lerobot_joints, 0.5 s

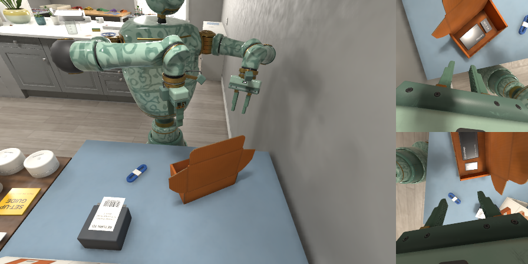R joints 110 30 -92 95 141 -115 15, 479 -123 324, 0 -1 -100, 100 -2 0, 66. L joints 93 40 -74 103 120 -104 39, 508 136 306, 19 -25 -95, -83 -56 -2, 32. Torso joints 360. Base. Camera 975 -329 690, -67 41 -63, 48 87 5
{"right_j1.pos": 110.0, "right_j2.pos": 30.0, "right_j3.pos": -92.2, "right_j4.pos": 95.4, "right_j5.pos": 140.6, "right_j6.pos": -115.1, "right_j7.pos": 14.7, "right_grip.pos": 60, "left_j1.pos": 92.5, "left_j2.pos": 40.0, "left_j3.pos": -73.8, "left_j4.pos": 103.1, "left_j5.pos": 120.0, "left_j6.pos": -104.5, "left_j7.pos": 39.5, "left_grip.pos": 29, "t1.pos": 359.6, "forward.pos": 0.0, "left.pos": 0.0, "turn_left.pos": 0.0}

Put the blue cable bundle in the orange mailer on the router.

{"right_j1.pos": 96.6, "right_j2.pos": 44.6, "right_j3.pos": -90.1, "right_j4.pos": 110.9, "right_j5.pos": 126.3, "right_j6.pos": -110.1, "right_j7.pos": 0.3, "right_grip.pos": 60, "left_j1.pos": 92.6, "left_j2.pos": 40.0, "left_j3.pos": -73.8, "left_j4.pos": 103.1, "left_j5.pos": 120.0, "left_j6.pos": -104.5, "left_j7.pos": 39.5, "left_grip.pos": 29, "t1.pos": 359.6, "forward.pos": -0.1, "left.pos": 0.1, "turn_left.pos": 0.0}
